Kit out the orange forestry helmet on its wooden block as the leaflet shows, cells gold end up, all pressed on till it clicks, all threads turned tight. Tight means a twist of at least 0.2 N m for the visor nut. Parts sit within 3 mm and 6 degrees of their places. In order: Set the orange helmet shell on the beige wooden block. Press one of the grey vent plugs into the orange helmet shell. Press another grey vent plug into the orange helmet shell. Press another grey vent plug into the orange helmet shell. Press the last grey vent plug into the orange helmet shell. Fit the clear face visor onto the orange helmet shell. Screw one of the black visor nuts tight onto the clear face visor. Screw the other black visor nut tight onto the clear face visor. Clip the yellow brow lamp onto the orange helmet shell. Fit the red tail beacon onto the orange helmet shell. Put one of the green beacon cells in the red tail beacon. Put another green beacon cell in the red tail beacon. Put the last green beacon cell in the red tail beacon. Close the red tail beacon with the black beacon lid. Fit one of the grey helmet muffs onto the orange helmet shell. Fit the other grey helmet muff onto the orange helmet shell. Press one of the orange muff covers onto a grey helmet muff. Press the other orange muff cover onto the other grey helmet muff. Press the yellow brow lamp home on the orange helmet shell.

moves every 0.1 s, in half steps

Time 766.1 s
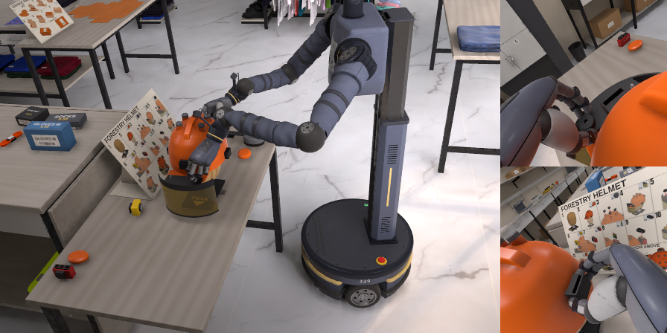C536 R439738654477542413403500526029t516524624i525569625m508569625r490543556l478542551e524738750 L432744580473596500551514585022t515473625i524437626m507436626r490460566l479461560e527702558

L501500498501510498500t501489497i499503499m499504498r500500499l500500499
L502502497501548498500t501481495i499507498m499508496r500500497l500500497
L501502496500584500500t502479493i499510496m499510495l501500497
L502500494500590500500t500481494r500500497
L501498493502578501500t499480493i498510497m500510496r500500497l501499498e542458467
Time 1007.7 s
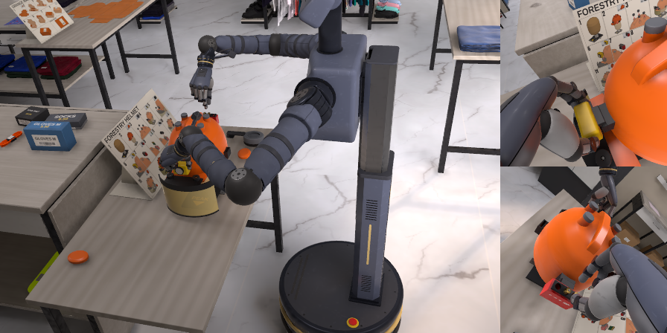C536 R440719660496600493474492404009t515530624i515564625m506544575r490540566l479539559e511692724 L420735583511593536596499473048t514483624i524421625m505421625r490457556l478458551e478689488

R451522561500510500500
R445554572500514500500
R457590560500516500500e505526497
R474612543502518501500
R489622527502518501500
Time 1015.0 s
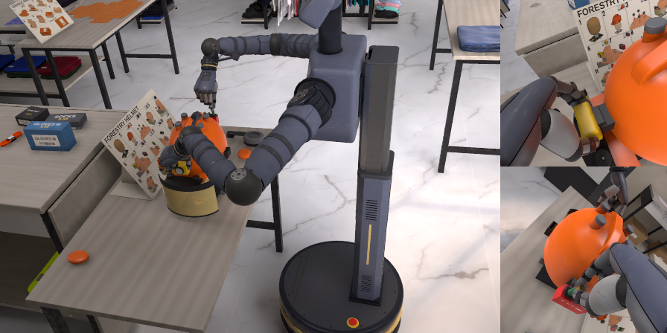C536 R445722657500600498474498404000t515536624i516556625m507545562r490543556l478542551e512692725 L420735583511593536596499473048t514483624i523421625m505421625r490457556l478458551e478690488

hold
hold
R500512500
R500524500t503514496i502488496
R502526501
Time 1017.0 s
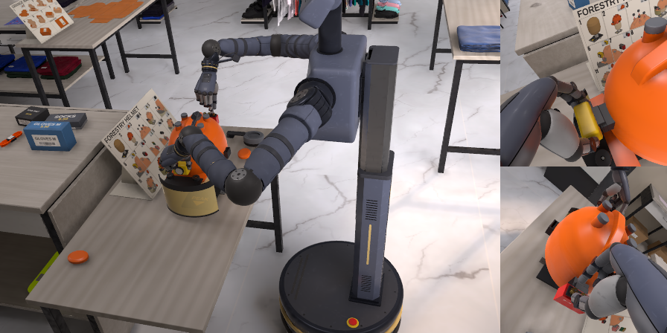C536 R445722657499600498474498404007t515531624i516562625m507544571r490541564l478540558e512693725 L420735583511593536596499473048t514483624i523421625m505421625r490457556l478458551e478690488

R498478499m500500502r500500502l500500501
R500492500m499500502r500499501
Rr500499501l501500501
Rm500500501
R500498500
R500488500i499501500l500499501
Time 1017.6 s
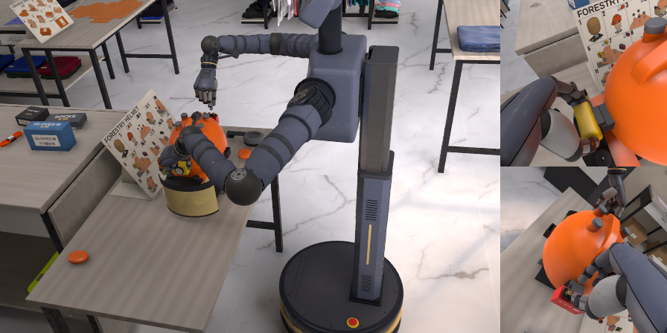C536 R445719657500600498474498404007t515531624i516562625m506543574r490540566l479540559e511691725 L420735583511593536596499473048t514483624i523421625m505421625r490457556l478458551e478690488

R500476500e499484502
R500472500e494478501
R500474500 Le500492497
R500484500
Lm500525491
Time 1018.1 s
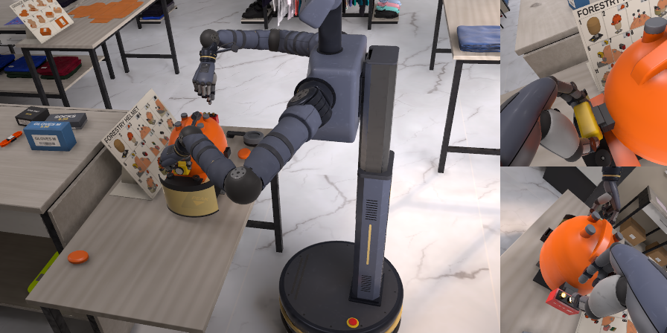C536 R445713657499600498474498404007t515531624i515563625m507543574r490540566l479539560e510687725 L420735583511593536596499473048t514483624i523421625m505421625r490457556l478458551e478688488

R502500501
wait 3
Rt500498501i500502501m500500501
Rt500490502i500512502m499501511
Rt500475502i503527502m498513533
Rt500464499i507535499m498542546
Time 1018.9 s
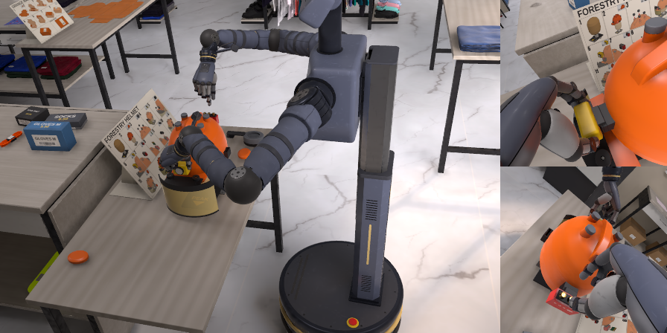C536 R445713657500600498474498404025t515521626i516576628m506545589r490540566l479539560e511687725 L420735583511593536596499473048t514483624i523421625m506421625r490457556l478458551e478688488

Rt500467496i506527497m499553537
Rt500480496i506516496m502548516
Rm502526503
Rm502512499
Rm500504500
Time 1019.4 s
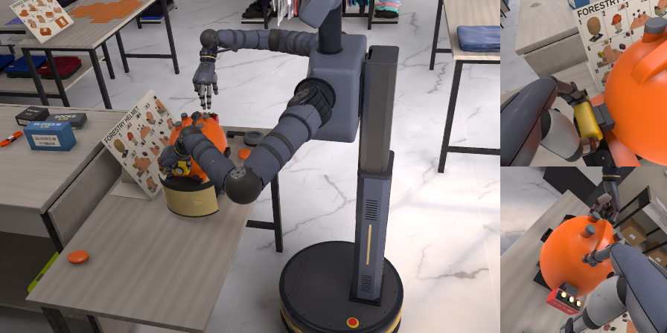C536 R445713657500600498474498404096t515488623i523601626m506605625r490540566l479539560e511687725 L420735583511593536596499473048t514483624i523421625m506421625r490457556l478458551e478688488

hold
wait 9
R500500503t500502501i500502500m500499500
R495506522t500514502i500494500m500491500
R488516547500504500500t500517502i500490500m500488500
R480530573499510502500i500489500m500489500
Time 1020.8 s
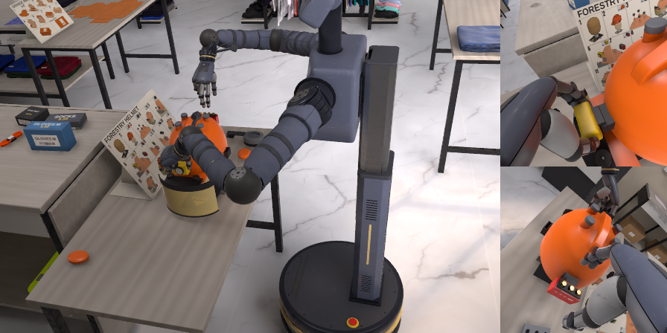C536 R443715664499600498472498404078t515502625i523593626m506597625r490540566l479539560e512688726 L420735583511593536596499473048t514483624i523421625m506421625r490457556l478458551e478688488

R475544592500516503500t500509500i500490500m500488500
R471562594500520503500t500509500i500490500m500488500
R465576585500524503500t500509500i500490500m500488500
R464588571500526503500t500508500i500490500m500488500
R463596563502528501500t500507500i500494500m500490500
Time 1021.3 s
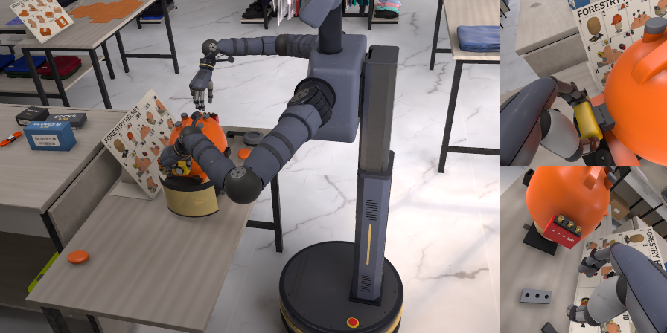C536 R434735687497600498452497412048t515515625i523578626m506578626r490540566l479539560e520695729 L420735583511593536596499473048t514483624i523421625m506421625r490457556l478458551e478688488

R464602555500530500500t500507500i500495500m500495500e505530494
R464602551501528498500t500503500i500496500m500497500
R467604548502528497500t500500499i500498499
R467606545502526497500t501506498i500495499m500496499r500500499l500501499
R469608539503524500500t500501500i500499500m500499500r500501500
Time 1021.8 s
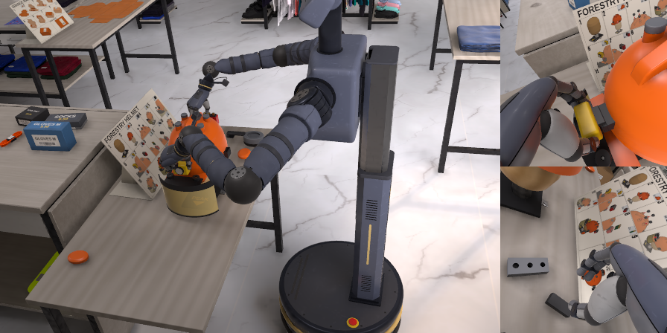C536 R425764701500600499431499428035t515522624i523572625m506572625r490540566l478539559e518705725 L420735583511593536596499474048t514483624i523421625m506421625r490457556l478458551e478688488

R473606530503520500500r500501500
R485588519501512498500r500500501l501500501
R492562507500506500500i500501500
R497530500
hold
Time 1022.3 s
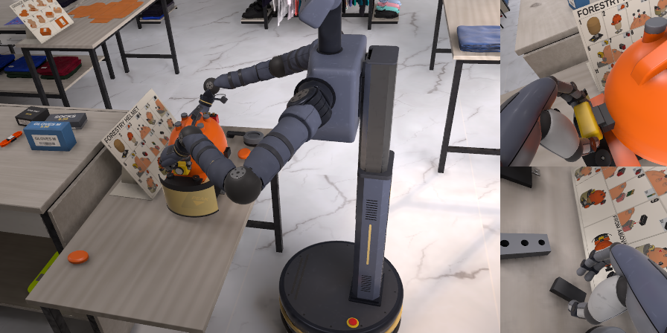C536 R422781704501600500425500434038t515520625i523573626m506573625r490540567l479539560e514713717 L420735583511593536596499473048t514483624i524421625m506421625r490457556l478458551e478688488

R500500500502500501500r500500499
R500500500
R500502500
R500518500e495500496
R498536499
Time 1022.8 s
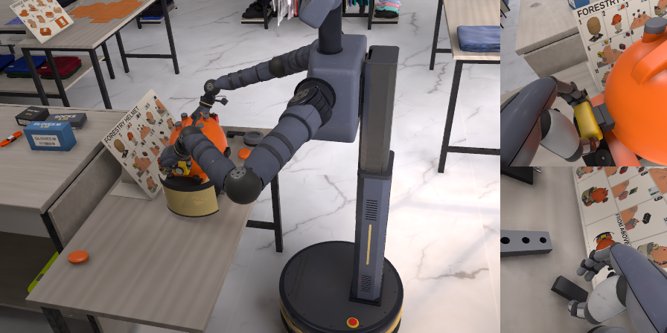C536 R422784704500600500425500434038t515520625i523573625m506573625r490540566l479539560e514713717 L420735583511593536596499473048t514483624i523421625m506421625r490457556l478458551e478688488

R498540499502502501500
R501536498
R502522501
hold
hold
Rt500506500i500496500m500495500
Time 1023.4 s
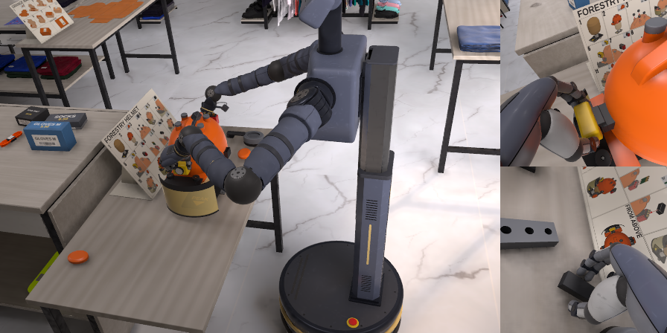C536 R422790704500600501425500434038t515520625i523573625m506573625r490540566l479539560e512716714 L420735583511593536596499473048t514483624i524421625m506421625r490457556l478458551e478688488

Rt500507500i500495500
Rt500507500i500495500m500495500
Rt500506500i500495500m500495500
Rt500506500i500495500m500495500
Rt500506500i500495500m500494500
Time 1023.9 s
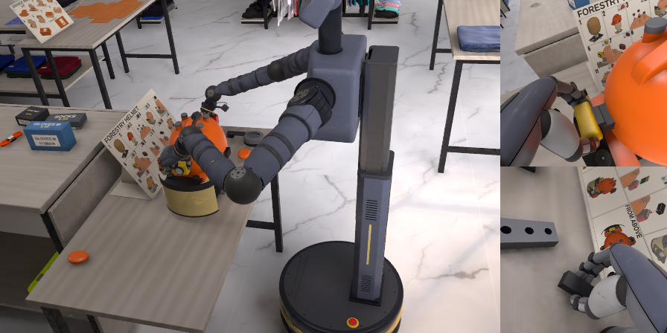C536 R422790704500600501425500434022t515529625i523566626m506565626r490540566l479539560e512716714 L420735583511593536596499473048t514483624i524421625m506421625r490457556l478458551e478688488

Rt500502499i500499499m500499499
R500500500t502519493i499492497m500492496r500500499l500500498
Rt504535484i498484494m500484492r500500497
Rt506544476i497478491m499478489l500500497
Rt505542477i497477491r500500497
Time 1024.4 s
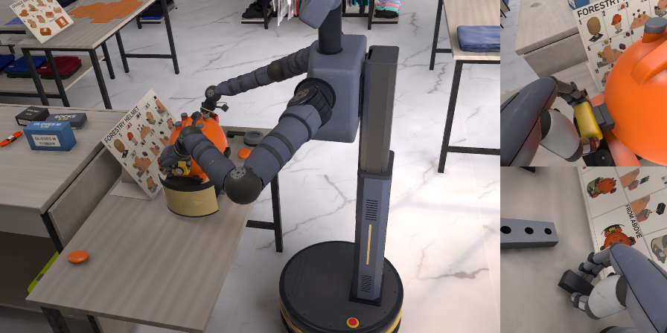C536 R422790704500600501425500434018t516532624i524565625m507565625r490540564l479539558e512716714 L420735583511593536596499473048t514483624i524421625m506421625r490457556l478458551e478688488

Rr500500497l501500497
Rr500500497
Rr500500497l501501498
Rr500500497l500500498
R500494500
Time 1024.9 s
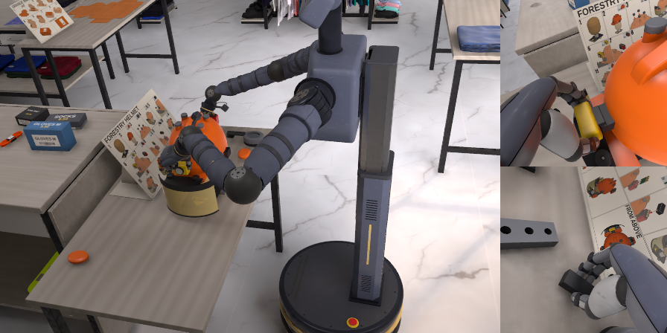C536 R422790704500600501425500434017t515532624i524565625m504564625r490540559l479540554e512716714 L420735583511593536596499473048t514483624i524421625m506421625r490457556l478458551e478688488

R501472498500498500500r500501498l500500498
R504446495500496500500
R511414480500490500500
R517392462500484500500t505541478r499501499l500501499
R522382453500478500500e516450538
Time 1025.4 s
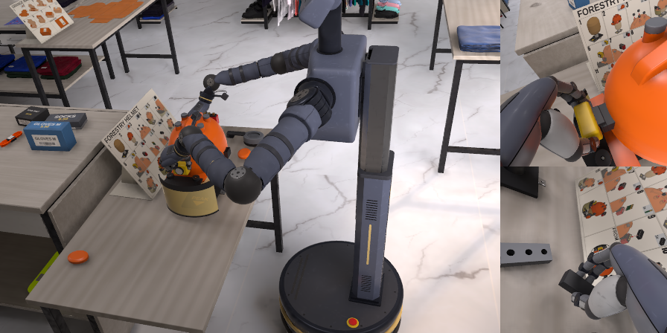C536 R424772700499600501430500429017t515532624i524565625m504564625r490541557l479540552e516710721 L420735583511593536596499473048t514483624i523421625m506421625r490457556l478458551e478688488

R524382447498474499500e508450529
R524384445498472499500r500501499l500501499e498454519
R524386445498470499500e491458511
R522384443500468500500e483456505
R520384439498468499500
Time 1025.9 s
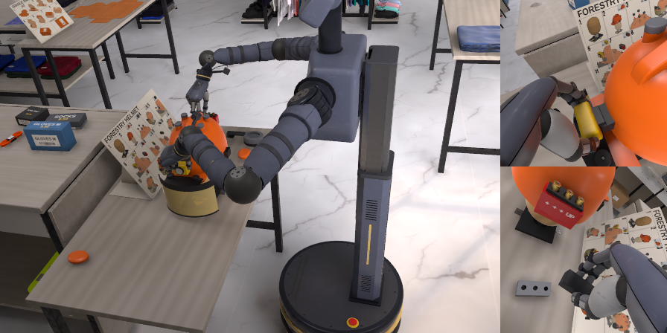C536 R430741685499600501451500413017t515532624i524565625m504564625r490542556l478542551e516697726 L420735583511593536596499473048t514483624i523421625m506421625r490457556l478458551e478688488

R522388433498468499500
R526398426498470499500
R533424411500474500500
R539456403500480500500e476480486
R532498428498486499500e487500490
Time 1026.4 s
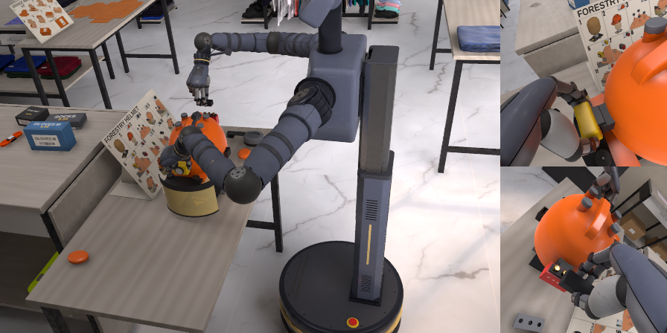C536 R438718663498600501474501403017t515532624i524565625m504564625r490542556l478542551e509689723 L420735583511593536596499473048t514483624i524421625m506421625r490457556l478458551e478688488

R519528464498492499500
R507530488t504541478i496476491m501478489r500501500
hold
Lt506454483m500525490
hold
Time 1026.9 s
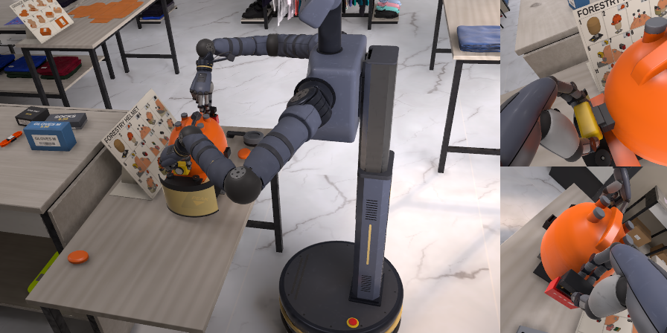C536 R441722658499600501478500403017t515532624i521565625m502563625r490543556l478542551e509691723 L420735583511593536596499473048t514483624i524421625m506421625r490457556l478458551e478688488

hold
hold
R500502503500492497500t503541478i500475490
R499504504499484494500
hold
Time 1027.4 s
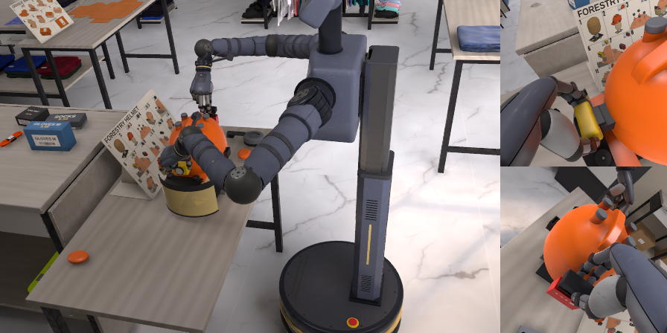C536 R441723659501600500483500401017t515532624i524565625m502563625r490543556l478542551e507692721 L420735582511593536596499473048t515484624i524421625m506421625r490457556l478458551e478688488

R499500502501496498500
hold
hold
hold
R502500501
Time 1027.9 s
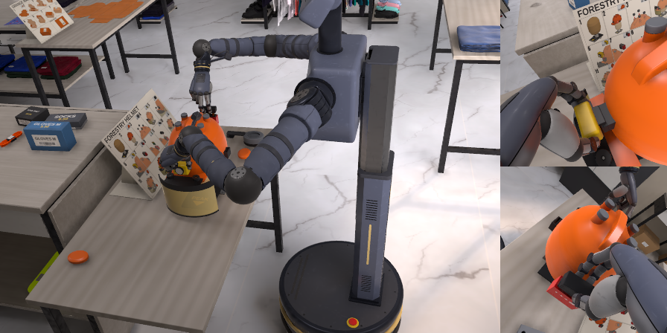C536 R440723659501600501485501401017t513531624i524564625m502563625r490543556l478542551e507691721 L420735582511593536596499473048t515484624i524421625m506421625r490457556l478458551e478688488

R503500500500506500500
R501500498501516498500
R500500497501518498500
R500500500t504542478m503478488
hold
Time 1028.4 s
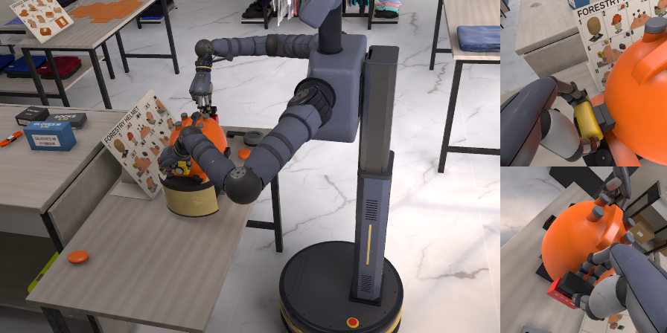C536 R441723658502600501476502403017t513531624i524563625m502563625r490543556l478542551e508691722 L420735582511593536596499473048t515484624i524421625m506421625r490457556l478458551e478688488

hold
hold
R500502500500502500500
R499504502500504500500
R499512502
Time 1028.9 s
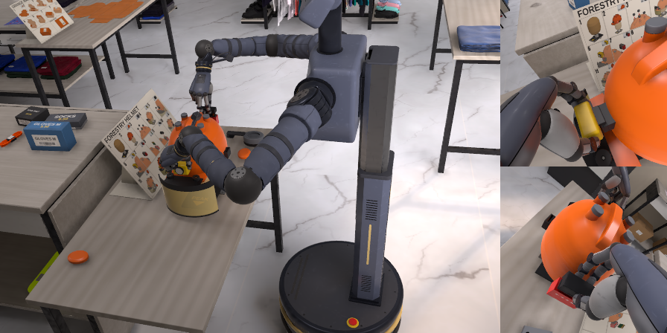C536 R440724658502600501474502403017t512531624i525563625m501563625r490543556l478542551e508692722 L420735582511593536596499473048t515484624i524421625m506421625r490457556l478458551e478688488

R500518500
R500520500
R502518501
R502512501
Rt507543478i495477490m504477488
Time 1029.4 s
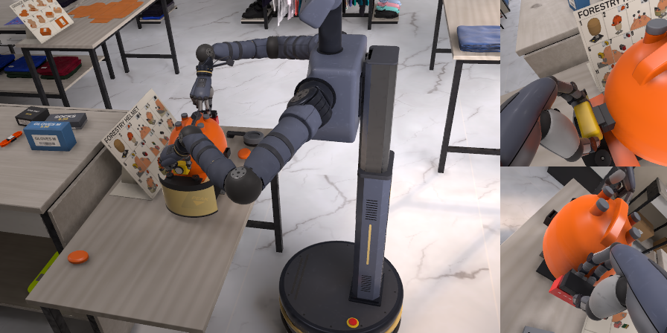C536 R440728658502600501474502403017t512531624i524563625m501563625r490543556l478542551e509694722 L420734582511593536596499473048t515484624i524421625m506421625r490457556l478458551e478688488

hold
hold
Ri503480492
R499500502
R499492502
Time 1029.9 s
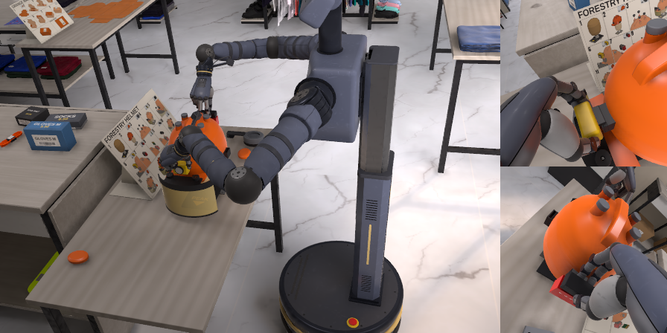C536 R440727658502600501474502403017t512531624i522563625m501563625r490543556l478542551e509694722 L420735582511593536596499473048t515484624i524421625m506421624r490457556l478458551e478688488

R500482500i499478491
R500476500
R500476500
R500486500
hold
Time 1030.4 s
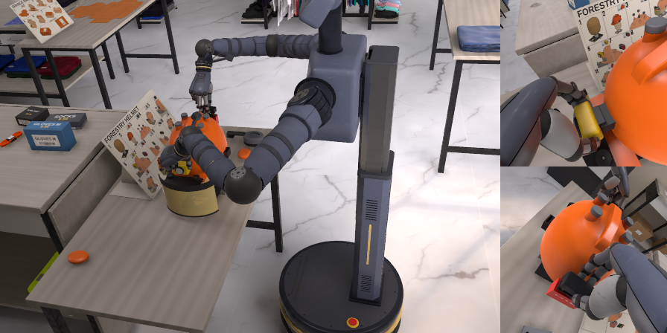C536 R440723658502600501474502403017t513531624i521563625m501562624r490543556l478542551e508692722 L420735583511593536596499473048t515484624i524421625m506421624r490457556l478458551e478688488

hold
R500504500502492497500
R500506497505486497500t505543477
R500510497
R500514500e500500500
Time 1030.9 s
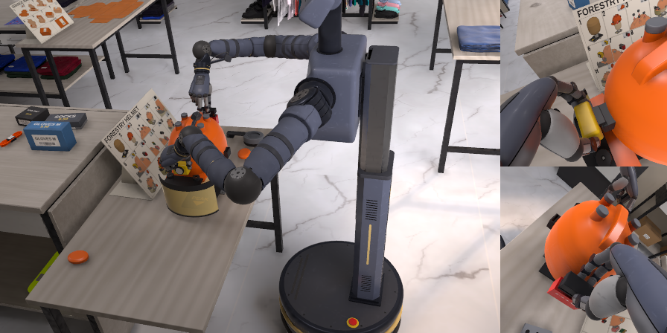C536 R440725658504600504480504402017t513531624i521563625m501562624r490543556l478542551e506691720 L420735583511593536596499473048t515484624i524421625m506421624r490457556l478458551e478688488

R502516501e503500502
R500514503500498500500
R503510502500494500500
R503504502500492500500
R502500501500498500500
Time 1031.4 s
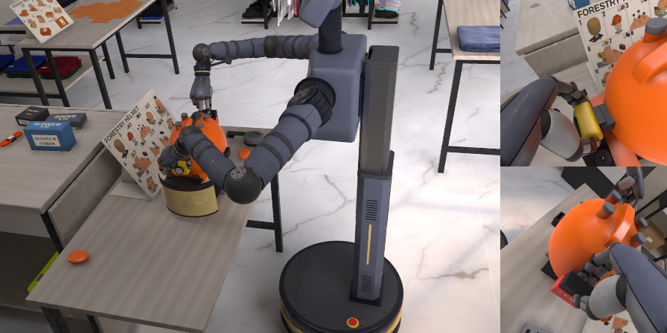C536 R441727658504600504484504401017t513531624i520564625m501562624r490543556l478542551e506692720 L420735582511593536596499473048t515484624i524421625m507421624r490457556l478458551e478688488

R499500502500508500500
R498500503500512500500t504543477
R497502500500510500500
R498502499500502500500
R498502499500494500500
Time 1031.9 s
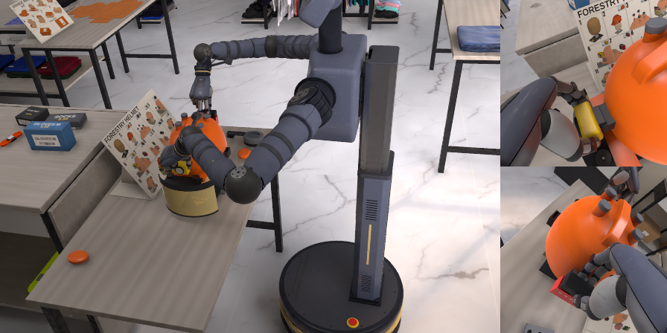C536 R440727658504600503478504402017t512531624i520563625m501562624r490543556l478542551e507692721 L420735582511593536596499473048t515484624i524421625m506421624r490457556l478458551e478688488

R500500497500488500500
R500500497500490500500
R502500497500498500500
R502500497499506502500
R503500500499510502500
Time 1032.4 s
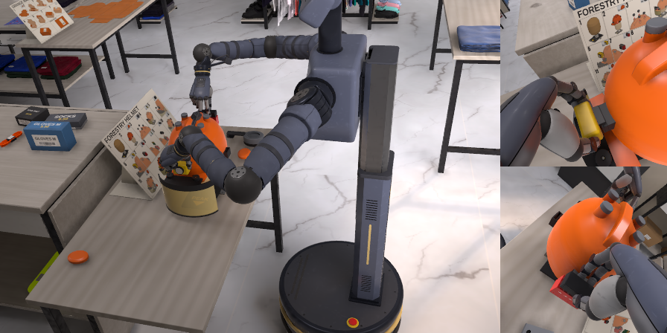C536 R440727658504600503481504402017t512530624i520563625m500562624r490543556l478542551e506692720 L420735583511593536596499473048t515484624i524421625m506421624r490457556l478458551e478688488

R503500500500510500500
R502502501500502500500
R500502503500494500500
R499506502500494500500
R497508500
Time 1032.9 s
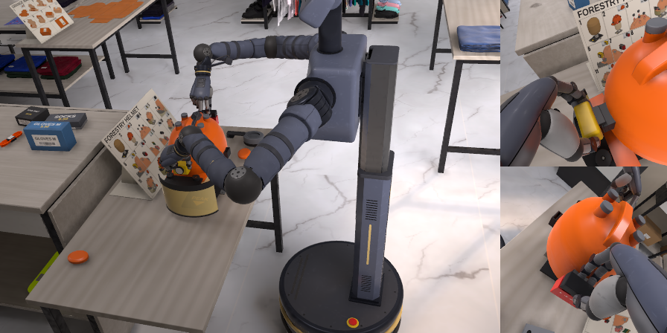C536 R441727658504600503480504402017t512530624i520563625m501562624r490543556l478542551e507693721 L420735582511593536596499473048t515484624i524421625m506421624r490457556l478458551e478688488

R500508500
R500506500
hold
Rt504543478m504479489 Lt504454482i499523495m498524491
hold
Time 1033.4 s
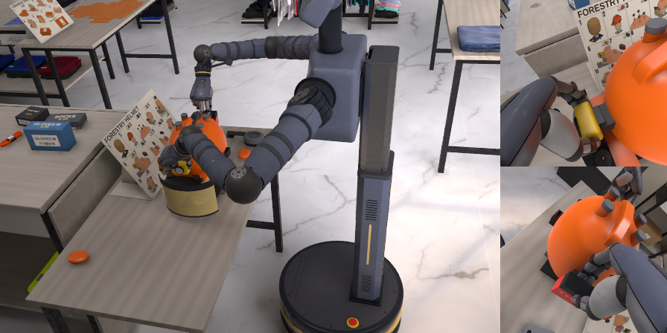C536 R440728658504600503480504402017t513530624i521563625m508562625r490543556l478542551e507693720 L420735582511593536596499473048t515484624i524421625m505422624r490457556l478458551e478688488

Rm501481490
Rt503543477i498478490m496486494
hold
Ri500478491m499482492
hold
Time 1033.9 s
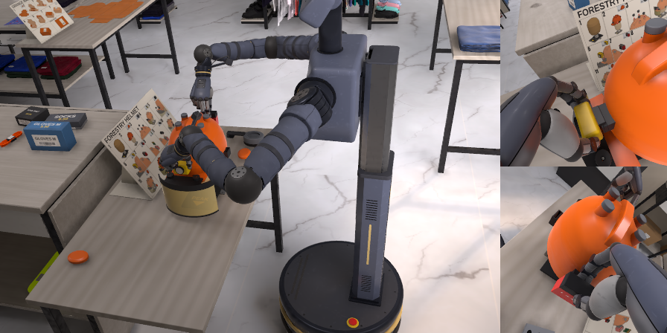C536 R441728658504600503480504402017t512531624i521563625m507563625r490543556l478542551e507693720 L420735583511593536596499473048t515484624i525422625m505422624r490457556l478458551e478688488

R500506500 L499506502
R500512500 L499510502
R500518500t505543478i497477490m498483492 L500514500
R500524500 L500518500
R499522502 L499520502
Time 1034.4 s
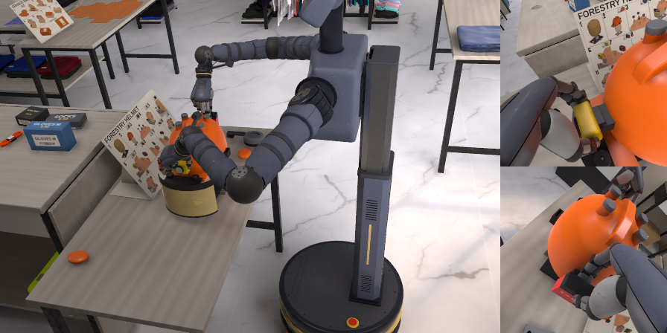C536 R441729658503600503479503402017t512531624i520563625m507563624r490543556l478542551e507694720 L420734582510593536596500473047t515484624i525421625m505422624r490457556l478458551e478688488

Rt506543477i500479491 Li497525494m501523493
R497502500 L500516503
R497484500 L500508503
R497480500501498498500 L500504503
R498488499
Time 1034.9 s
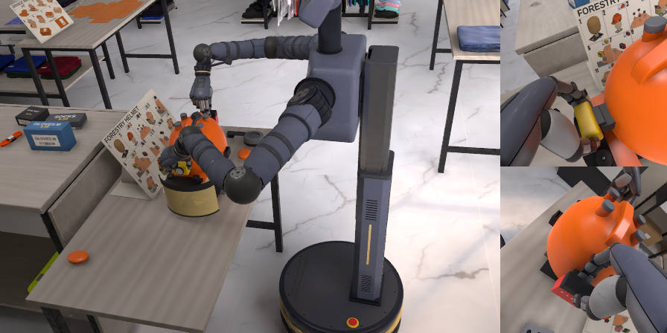C536 R440727658504600504480504402017t512531624i520564625m507563625r490543556l478542551e507693720 L420735582511593535596498474048t515484624i524421625m506421625r490457556l478458551e478688488

Ri500478491m498481491
hold
hold
R502502501
R502506501t505534485i499482493m500485493
R502506501t501512496i500494498m500495498
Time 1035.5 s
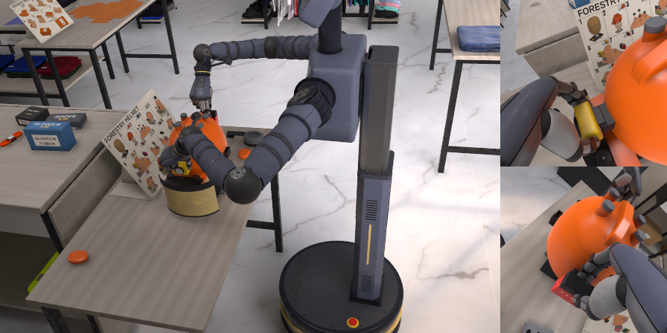C536 R440728658504600504480504402018t513531624i521564625m507563625r490543556l478542551e507693720 L420735582511593536596499474048t515484624i524421625m506421625r490457556l478458551e478688488

Rt500499500i500501500m500501500
R501502498t499498500i500502500m499502500
Rt499498500i500503500m499503500
Rt500497499i500504500m500504500
Rt501492499i501507500m500506500r500498503l500498504
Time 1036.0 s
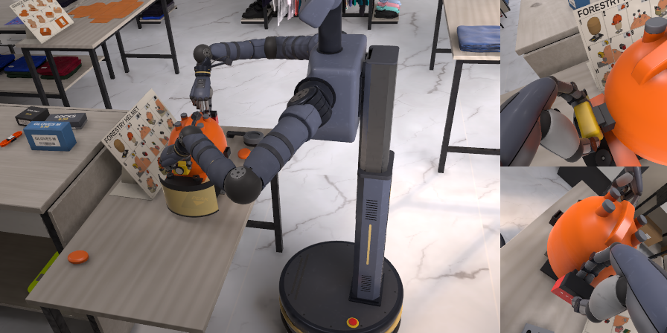C536 R440728658504600504481504402027t512526624i521568625m506568625r490543556l478542551e507693720 L420735582511593536596499474048t515484624i524421625m506421625r490457556l478458551e478688488

Rt502493500i501504500r500497504l500499503
Rt502497500i502501500r500498506l501498506
Rt502501501
R500498500l500500503
R500484500i500500501m501503501r500500502l500500502
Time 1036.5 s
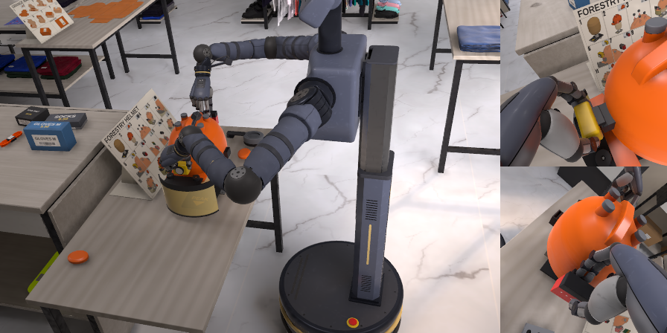C536 R440727658504600504481504402033t515522625i524571625m506571625r490540563l478540557e507693720 L420735583511593536596499474048t515484624i524421625m506421625r490457556l478458551e478688488

R500470500r500500502l500500502e496480502
R498464499m500501500r500500502
R498466499m500499500r500500502
R501478498
hold
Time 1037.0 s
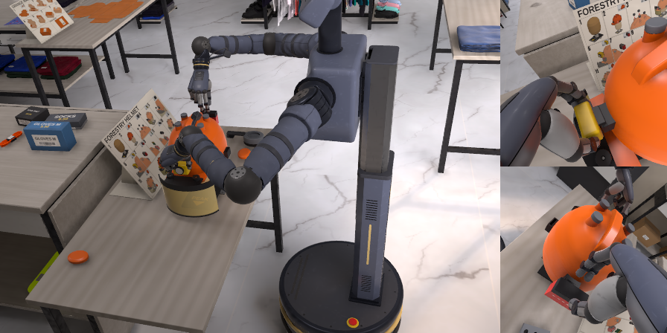C536 R440720658504600504481504402034t515522625i523571626m507572626r490540566l478539559e505689720 L420735583511593536596499474048t515484624i524421625m506421625r490457556l478458551e478688488

hold
hold
Lt506454483m499524492
hold
R500500503
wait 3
R508486519 Lt502475495i499513498m500512497
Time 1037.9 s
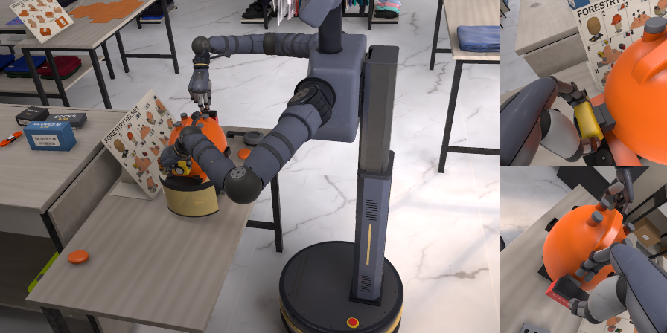C536 R440720658504600504481504402034t515522625i523571626m507571626r490540566l478539559e505689720 L420735583511593536596499473048t516484624i524421625m506421625r490457556l478458551e478688488

R518472545 Lt499500500i500501500m500501500
R533464575502500501500 Lt500501500i500498500m500499500
R546464596 Lt500502500i500497500m500497500
R553474606e571484552 Lt500502500i500496500m500496500
R550488607498500499500e575488547 Lt500509499i500493500m500492500r500501502l500501501
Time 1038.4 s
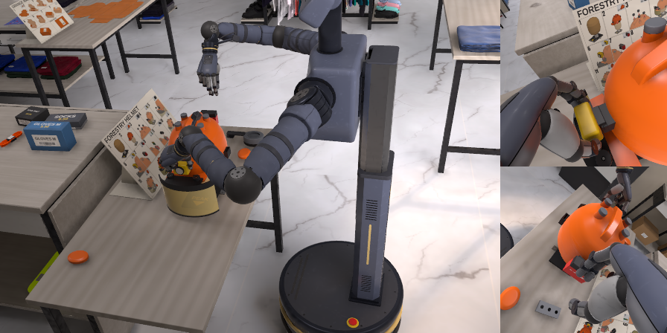C536 R450712679503600504480505402034t515522625i523571626m507571626r490540566l478539559e518685731 L420735583511593536596499473054t515488624i524418625m506418625r490457556l478458551e478688488

R539498590 Lt500510499i500491500m500490500r500501504l500500503
R524504563 L498496499t500507500i500495500m500494500l500501503
R511504532 L495480491t500502500i500499500m500499500r500501506l501502506
L492460478498498499500t500499501
L478452457494484495500r500501505l500500503
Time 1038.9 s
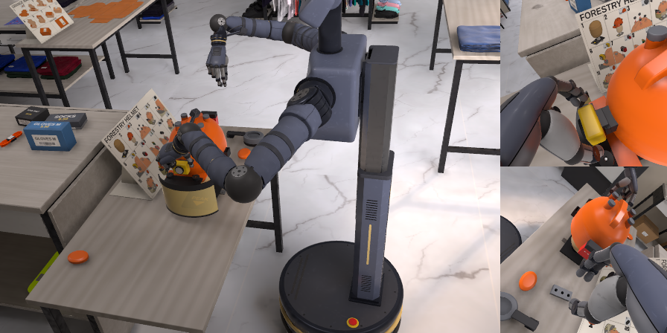C536 R456712693503600504480504402034t515522625i523571626m507571626r490540566l478539559e528685736 L419731581511593535597498474070t515496624i524411625m506411625r490459563l478461557e479686487

L466456440489470491500r500500502l500500502
L458468434485458483500r500500502
L454480435483448476500
L452492441484446475500
L451502446484446472500
